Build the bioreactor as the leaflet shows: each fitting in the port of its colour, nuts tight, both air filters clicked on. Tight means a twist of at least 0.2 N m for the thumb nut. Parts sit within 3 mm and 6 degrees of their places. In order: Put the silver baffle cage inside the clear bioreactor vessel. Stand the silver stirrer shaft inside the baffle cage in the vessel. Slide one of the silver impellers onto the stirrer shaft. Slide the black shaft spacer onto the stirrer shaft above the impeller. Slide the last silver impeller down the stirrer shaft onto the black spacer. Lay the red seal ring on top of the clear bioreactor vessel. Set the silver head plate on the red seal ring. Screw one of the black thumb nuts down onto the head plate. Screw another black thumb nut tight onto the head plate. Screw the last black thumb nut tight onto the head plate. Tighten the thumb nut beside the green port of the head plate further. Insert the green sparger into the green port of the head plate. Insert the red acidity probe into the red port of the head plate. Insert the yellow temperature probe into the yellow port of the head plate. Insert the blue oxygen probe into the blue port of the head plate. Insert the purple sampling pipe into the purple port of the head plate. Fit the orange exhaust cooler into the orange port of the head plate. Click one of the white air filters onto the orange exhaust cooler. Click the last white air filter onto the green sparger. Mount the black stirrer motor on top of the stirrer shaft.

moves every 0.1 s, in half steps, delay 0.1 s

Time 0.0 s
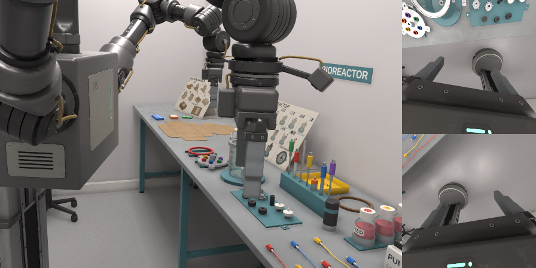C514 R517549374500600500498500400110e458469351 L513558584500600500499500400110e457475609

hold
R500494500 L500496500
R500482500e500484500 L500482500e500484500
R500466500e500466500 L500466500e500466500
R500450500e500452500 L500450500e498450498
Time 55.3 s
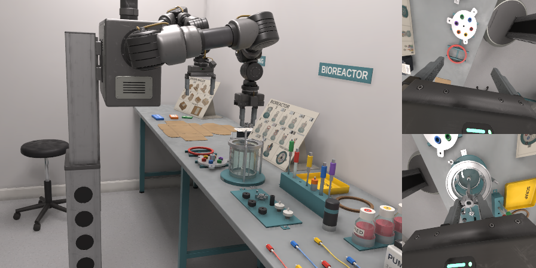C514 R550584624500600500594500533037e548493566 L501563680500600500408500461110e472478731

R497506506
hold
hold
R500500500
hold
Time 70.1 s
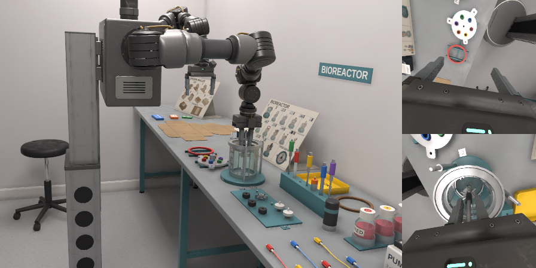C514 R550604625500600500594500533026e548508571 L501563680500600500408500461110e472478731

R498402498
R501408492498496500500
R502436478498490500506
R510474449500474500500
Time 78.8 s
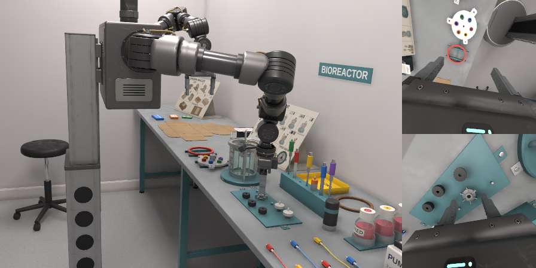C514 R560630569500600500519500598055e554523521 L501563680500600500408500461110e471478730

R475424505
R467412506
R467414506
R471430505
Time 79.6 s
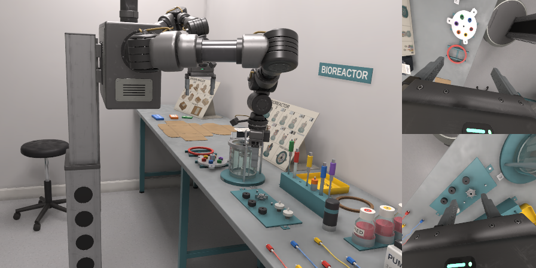C514 R552606570500600500519500598055e554507517 L501563680500600500408500461110e471479730

hold
R498498502
hold
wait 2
R506508499
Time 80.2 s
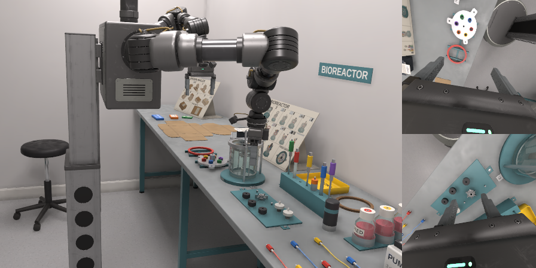C514 R551605570500600500519500598055e554506517 L501563680500600500408500461110e471478730

R512522497e502508504
R523548494
R531572493
R535588492
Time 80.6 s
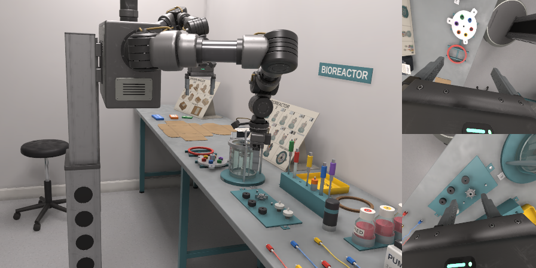C514 R554611570500600500519500598055e554508518 L501563680500600500408500461110e472478730

R533586494
R525570495
R515550496
R508530499
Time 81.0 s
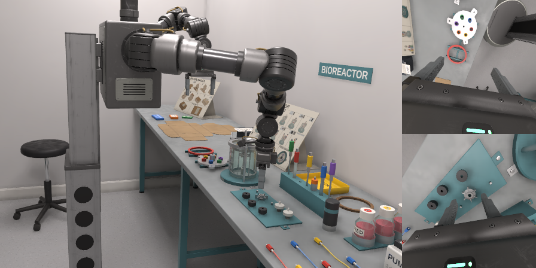C514 R560627569499600500519500598055e554520520 L501563680500600500408500461110e472478730

R504520498
R502510500
hold
hold
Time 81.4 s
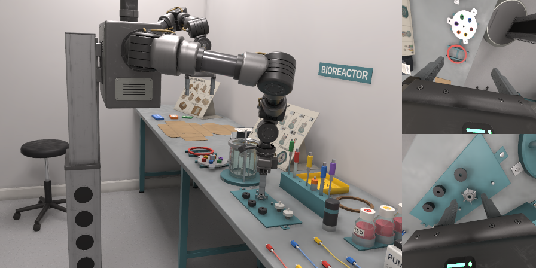C514 R560631568500600500519500598055e554523520 L501563680500600500408500461110e472478730

hold
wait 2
R494478499
R486454502
R475426505e503446492
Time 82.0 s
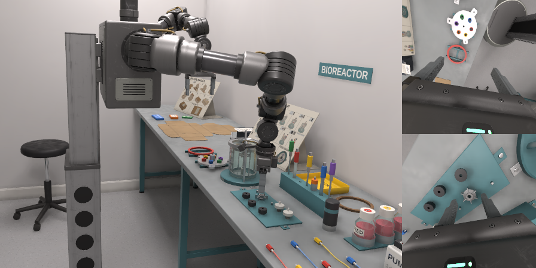C514 R560628568500600500519500598055e554523520 L501563680500600500408500461110e472478730

R467414506e503436494 Le498500500
R467414504
R471430505
R479448504
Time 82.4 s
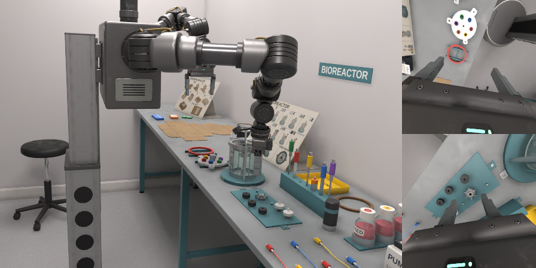C514 R554612570501600501519499598055e554512518 L501563680500600500408500461110e471478730

R484464502
R488480501
R492488501
R494496501
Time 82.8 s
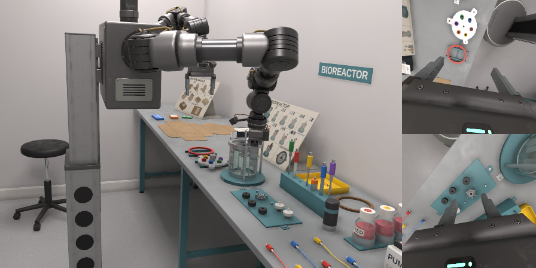C514 R551606570500600500519499598055e554506517 L501563680500600500408500461110e471478730

hold
hold
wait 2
R506508499
R512520497
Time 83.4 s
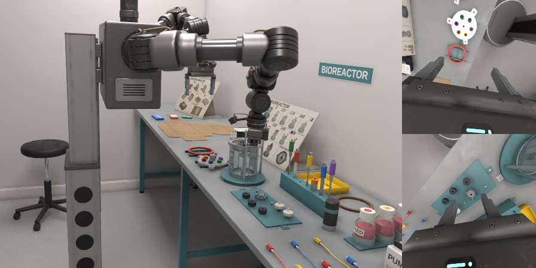C514 R551606570500600500519500598055e554506517 L501563680500600500408500461110e471478730

R525548495
R533572494
R535588492
R533586494e500556514
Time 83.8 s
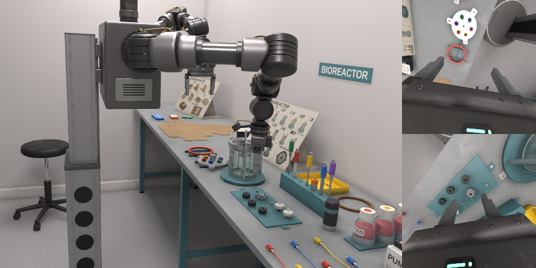C514 R555614570500600500519500598055e554512518 L501563680500600500408500461110e471478730

R525568495e500544516
R516550498e499532510
R508530499e499520506
R504520498
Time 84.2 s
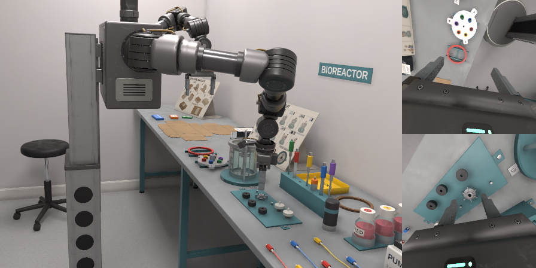C514 R560628569500600500519500598055e554521520 L501563680500600500408500461110e471478730

hold
R500504500
hold
hold
hold
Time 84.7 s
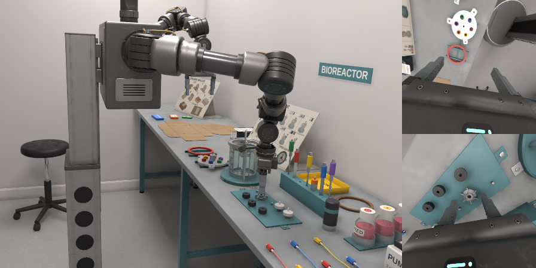C514 R560631568500600500519500598055e554523521 L501563680500600500408500461110e471478730

R494478501
R488454503
R477424506
R467412504
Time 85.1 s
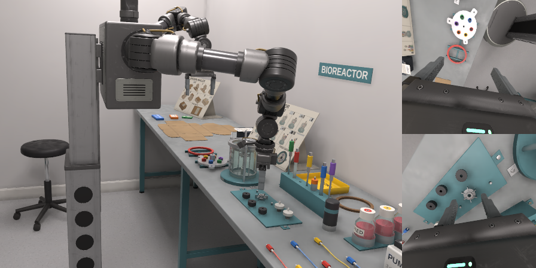C514 R559625569500600500519499598055e554520520 L501563680500600500408500461110e471478730

R467414506
R471430505
R477448504
R482464502
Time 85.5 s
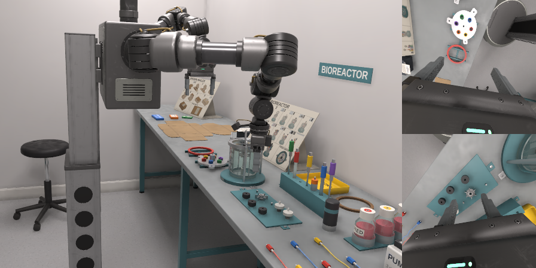C514 R553609570500600501519499598055e554510517 L501563680500600500408500461110e471478730

R488480501
R492488503
hold
hold
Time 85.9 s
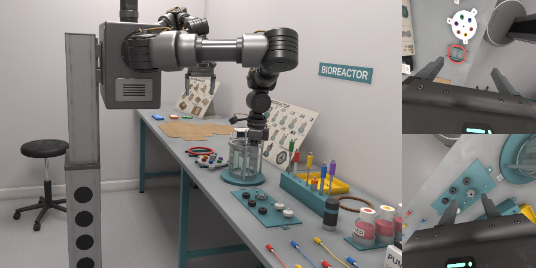C514 R551605570500600501519499598055e554507517 L501563680500600500408500461110e471478730

hold
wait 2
R504508498
R512522497e502508504
R525548495
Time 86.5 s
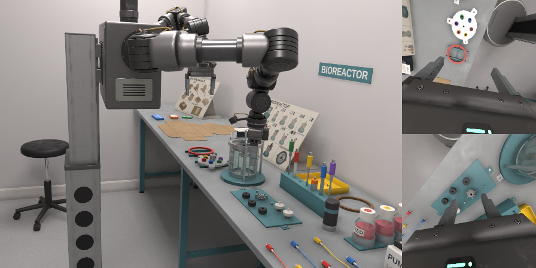C514 R551606570500600500519500598055e554507517 L501563680500600500408500461110e471478730

R533572494
R535588492
R533586494
R525568495
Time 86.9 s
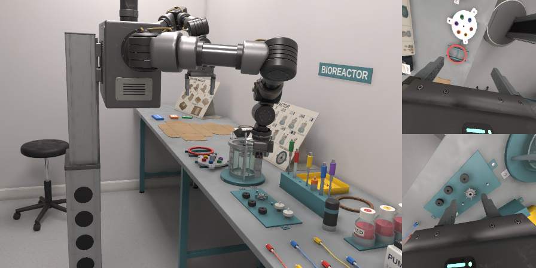C514 R556618569500600500519500598055e554515518 L501563680500600500408500461110e472478730

R515548496
R508530499
R504520500
R502510500
